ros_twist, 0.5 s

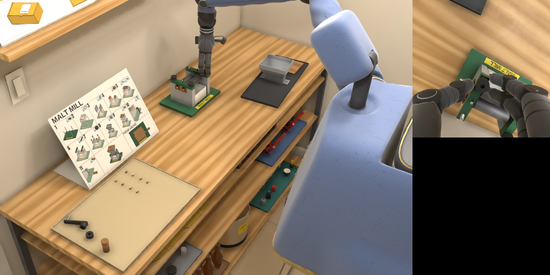R 859 -612 149, 0 1 -100, -40 92 1, 27, tips 0 -25 176, 15 24 178, -15 25 178. Base. Camera -147 1031 1297, 41 -67 -63, -85 -53 1

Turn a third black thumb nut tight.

twist: {linear: {x: 0.004, y: 0.007, z: 0.001}, angular: {x: -0.02, y: -0.03, z: 1.92}}
gripper: {position: 0.027}
thumb: {thumb_x: 0.000, thumb_y: 0.000, thumb_z: 0.000}
index: {index_x: 0.000, index_y: 0.000, index_z: 0.000}
middle: {middle_x: 0.000, middle_y: 0.000, middle_z: 0.000}
cmd_vel: {linear: {x: 0.000, y: 0.000}, angular: {z: 0.000}}
